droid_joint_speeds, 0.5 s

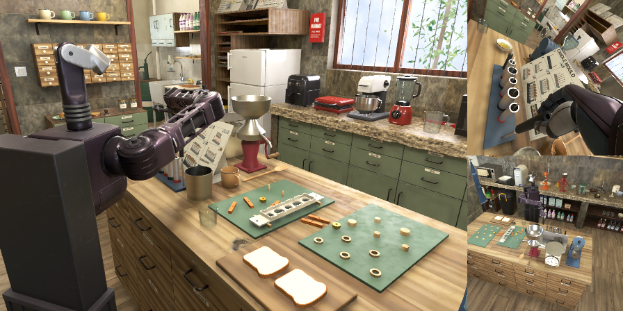R joints 108 20 -101 82 77 -64 55, 605 1 1157, 0 -1 -100, 98 21 0, 11, tips 13 28 105, 20 51 105, 5 52 105, -8 36 47, -18 35 43. Torso joints 742. Base. Camera -611 -648 1537, 90 30 -33, 32 -95 -1

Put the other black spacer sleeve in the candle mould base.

[-0.03, -0.01, -0.01, -0.02, 0.01, 0.00, -0.02, 1.00, 0.000, 0.000, 0.000, 0.000, 0.000, 0.000, 0.000, 0.000, 0.000, 0.000, 0.000, 0.000, 0.000, 0.000, 0.000, 0.000, 0.000, 0.000, 0.000]
